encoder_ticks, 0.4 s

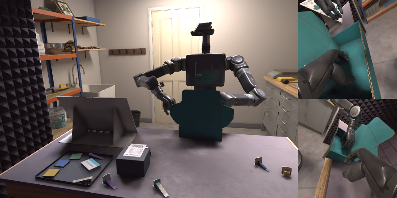R joints 63 50 -63 90 101 -62 -45, 492 -179 1015, 4 10 -99, 27 96 11, 25, tips 15 28 123, 23 67 125, 6 69 124, -10 40 65, -21 39 59. L joints 50 21 -53 79 67 -65 -30, 514 35 917, 1 0 -100, -36 93 -1, 57, tips 15 -11 124, 24 -83 125, 6 -83 125, -10 -40 66, -21 -39 59. Torso joints 390. Base. Camera 1679 75 1414, -92 -30 -24, -30 95 -4
2761,2612,1332,3074,3196,1341,1541,25,15,28,123,23,67,125,6,69,124,-10,40,65,-21,39,59,2611,2292,1448,2946,2808,1303,1704,57,15,-11,124,24,-83,125,6,-83,125,-10,-40,66,-21,-39,59,390,0,0,2048

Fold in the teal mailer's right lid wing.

2741,2649,1351,3085,3206,1370,1556,36,15,22,124,24,73,125,6,72,125,-10,40,65,-21,38,60,2597,2293,1447,2935,2810,1316,1690,56,16,-12,125,24,-82,125,5,-84,126,-10,-40,66,-21,-39,59,390,0,0,2048
